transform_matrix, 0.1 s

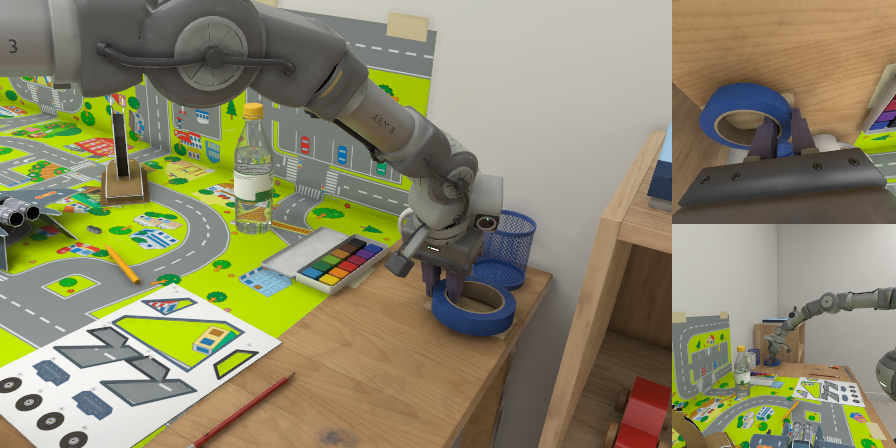R 706 -290 26, 36 -1 -93, 1 100 -1, 23. Camera -15 -534 483, 77 46 -44, 53 -84 6
matrix: -0.932 0.005 0.362 0.706 0.003 1.000 -0.007 -0.290 -0.362 -0.005 -0.932 0.026; gripper: 0.023

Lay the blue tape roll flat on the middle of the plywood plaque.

matrix: -0.932 0.005 0.363 0.706 0.002 1.000 -0.008 -0.291 -0.363 -0.007 -0.932 0.025; gripper: 0.048
